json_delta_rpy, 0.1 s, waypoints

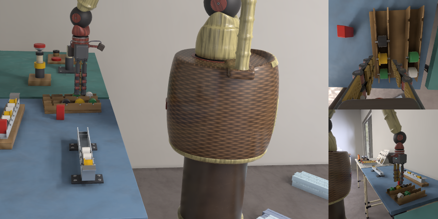R 546 -164 94, 1 0 -100, 28 -96 0, 40. Camera 229 1807 668, -1 -95 -31, -100 -1 7

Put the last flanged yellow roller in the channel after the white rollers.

{"arm": {"position": {"x": -0.1, "y": -0.2, "z": -0.1}, "rotation": {"roll": 0.0, "pitch": 0.0, "yaw": 0.9}}}
